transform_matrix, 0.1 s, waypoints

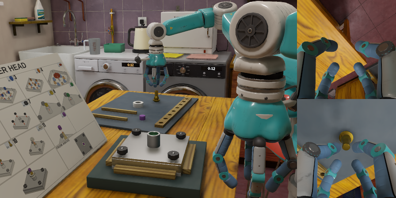R 308 -584 89, 0 0 -100, -43 -90 0, 27, tips 0 -20 123, 20 0 123, 0 20 123, -20 0 123. L 380 302 145, 1 0 -100, -91 41 -1, 38, tips 0 26 123, 26 0 123, 0 -26 123, -26 0 123. Base. Camera 606 666 383, -20 -94 -27, -98 21 -1
right matrix: 0.901 -0.433 0.003 0.308 -0.433 -0.901 -0.005 -0.584 0.005 0.003 -1.000 0.089; gripper: 0.027; thumb: 0.000 -0.020 0.123; index: 0.020 0.000 0.123; middle: 0.000 0.020 0.123; ring: -0.020 0.000 0.123
left matrix: -0.405 -0.914 0.006 0.380 -0.914 0.405 0.001 0.302 -0.003 -0.006 -1.000 0.145; gripper: 0.038; thumb: 0.000 0.026 0.123; index: 0.026 0.000 0.123; middle: 0.000 -0.026 0.123; ring: -0.026 0.000 0.123
base: 0.000 0.000 0.000

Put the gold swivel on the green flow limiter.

right matrix: 0.900 -0.435 0.003 0.308 -0.435 -0.900 -0.003 -0.583 0.004 0.001 -1.000 0.070; gripper: 0.026; thumb: 0.000 -0.018 0.123; index: 0.018 0.000 0.123; middle: 0.000 0.019 0.123; ring: -0.018 0.000 0.123
left matrix: -0.408 -0.913 0.006 0.380 -0.913 0.408 0.000 0.302 -0.002 -0.006 -1.000 0.145; gripper: 0.039; middle: 0.000 -0.025 0.123; ring: -0.025 0.000 0.122
